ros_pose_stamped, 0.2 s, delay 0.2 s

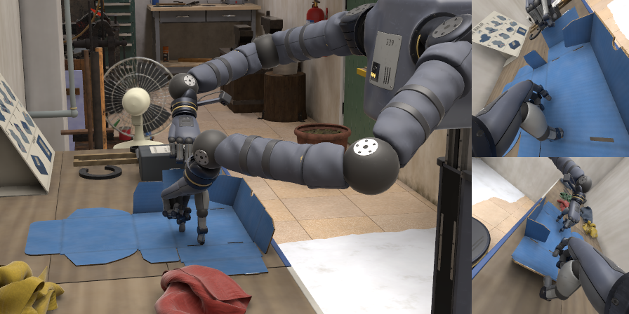R 495 -215 885, 3 11 -99, 13 99 11, 28, tips 16 18 106, 16 78 107, 6 43 74, -10 41 66, -22 39 59. L 550 56 837, 1 0 -100, -35 94 -1, 44, tips 13 -4 124, 15 -82 125, 6 -43 73, -9 -41 64, -21 -40 58. Base. Camera 816 1548 1372, -23 -94 -24, -97 24 0
right_pose: {position: {x: 0.4947, y: -0.2150, z: 0.8848}, orientation: {x: 0.064, y: 0.996, z: 0.056, w: 0.012}}
right_gripper: {position: 0.0277}
right_thumb: {thumb_x: 0.0160, thumb_y: 0.0177, thumb_z: 0.1061}
right_index: {index_x: 0.0160, index_y: 0.0776, index_z: 0.1074}
right_middle: {middle_x: 0.0060, middle_y: 0.0432, middle_z: 0.0744}
right_ring: {ring_x: -0.0099, ring_y: 0.0405, ring_z: 0.0665}
right_little: {little_x: -0.0215, little_y: 0.0386, little_z: 0.0595}
left_pose: {position: {x: 0.5498, y: 0.0557, z: 0.8369}, orientation: {x: -0.176, y: 0.984, z: -0.003, w: 0.006}}
left_gripper: {position: 0.0442}
left_thumb: {thumb_x: 0.0134, thumb_y: -0.0037, thumb_z: 0.1242}
left_index: {index_x: 0.0154, index_y: -0.0823, index_z: 0.1252}
left_middle: {middle_x: 0.0062, middle_y: -0.0435, middle_z: 0.0727}
left_ring: {ring_x: -0.0095, ring_y: -0.0408, ring_z: 0.0640}
left_little: {little_x: -0.0208, little_y: -0.0398, little_z: 0.0578}
base: {forward: 0.0000, left: 0.0000, turn_left: 0.000}

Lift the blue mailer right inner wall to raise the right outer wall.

right_pose: {position: {x: 0.4966, y: -0.2057, z: 0.8770}, orientation: {x: 0.061, y: 0.996, z: 0.062, w: 0.005}}
right_gripper: {position: 0.0264}
right_thumb: {thumb_x: 0.0162, thumb_y: 0.0183, thumb_z: 0.1056}
right_index: {index_x: 0.0164, index_y: 0.0776, index_z: 0.1075}
right_middle: {middle_x: 0.0060, middle_y: 0.0432, middle_z: 0.0745}
right_ring: {ring_x: -0.0099, ring_y: 0.0406, ring_z: 0.0665}
right_little: {little_x: -0.0213, little_y: 0.0386, little_z: 0.0595}
left_pose: {position: {x: 0.5489, y: 0.0585, z: 0.8184}, orientation: {x: -0.176, y: 0.984, z: 0.007, w: -0.002}}
left_gripper: {position: 0.0485}
left_thumb: {thumb_x: 0.0153, thumb_y: -0.0029, thumb_z: 0.1244}
left_index: {index_x: 0.0153, index_y: -0.0904, index_z: 0.1254}
left_middle: {middle_x: 0.0062, middle_y: -0.0435, middle_z: 0.0719}
left_ring: {ring_x: -0.0095, ring_y: -0.0408, ring_z: 0.0641}
left_little: {little_x: -0.0205, little_y: -0.0398, little_z: 0.0578}
base: {forward: 0.0000, left: 0.0000, turn_left: 0.001}
